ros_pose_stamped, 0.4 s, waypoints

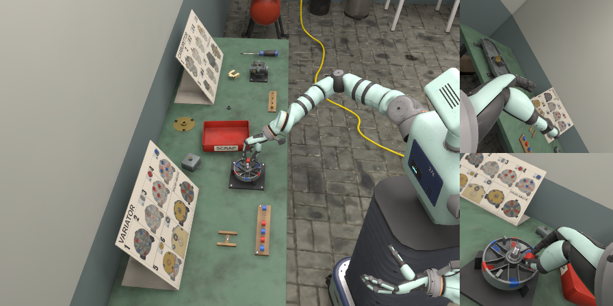R 606 -340 69, 31 33 -89, 94 -27 23, 3, tips 13 27 104, 14 49 105, 6 37 53. L 408 315 347, 57 -81 15, -81 -53 26, 81, tips 13 10 103, 18 -89 104, 3 -89 105. Base. Camera 824 763 1290, -9 -68 -73, -99 16 -3
right_pose: {position: {x: 0.6056, y: -0.3397, z: 0.0693}, orientation: {x: -0.762, y: -0.603, z: -0.233, w: 0.034}}
right_gripper: {position: 0.0034}
right_thumb: {thumb_x: 0.0128, thumb_y: 0.0270, thumb_z: 0.1040}
right_index: {index_x: 0.0137, index_y: 0.0487, index_z: 0.1051}
right_middle: {middle_x: 0.0057, middle_y: 0.0372, middle_z: 0.0532}
left_pose: {position: {x: 0.4080, y: 0.3154, z: 0.3473}, orientation: {x: 0.615, y: -0.221, z: 0.622, w: 0.432}}
left_gripper: {position: 0.0806}
left_thumb: {thumb_x: 0.0127, thumb_y: 0.0103, thumb_z: 0.1033}
left_index: {index_x: 0.0178, index_y: -0.0890, index_z: 0.1043}
left_middle: {middle_x: 0.0034, middle_y: -0.0895, middle_z: 0.1053}
base: {forward: 0.0000, left: 0.0000, turn_left: 0.000}

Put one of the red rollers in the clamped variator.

right_pose: {position: {x: 0.6041, y: -0.3382, z: 0.0602}, orientation: {x: -0.762, y: -0.603, z: -0.233, w: 0.035}}
right_gripper: {position: 0.0000}
right_thumb: {thumb_x: 0.0137, thumb_y: 0.0368, thumb_z: 0.1009}
right_index: {index_x: 0.0152, index_y: 0.0387, index_z: 0.1015}
right_middle: {middle_x: 0.0057, middle_y: 0.0372, middle_z: 0.0531}
left_pose: {position: {x: 0.4082, y: 0.3154, z: 0.3473}, orientation: {x: 0.615, y: -0.220, z: 0.622, w: 0.432}}
base: {forward: -0.0001, left: 0.0002, turn_left: 0.000}
